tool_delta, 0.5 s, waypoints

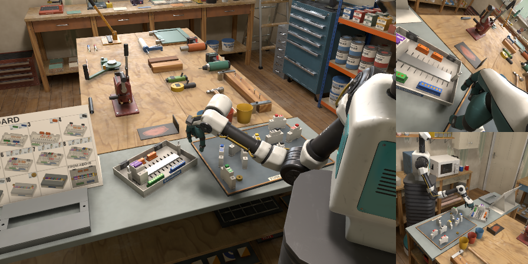R -14 695 1023, -3 100 -1, -58 -1 82, 37, tips 15 11 125, 15 82 125, 6 44 74, -10 40 66, -21 39 60. Base. Camera 812, 0 53 85, 100 1 0

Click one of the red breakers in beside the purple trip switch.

R376504496497505560501t500500500i500501500m500500499r500500500l500500500 B500500500
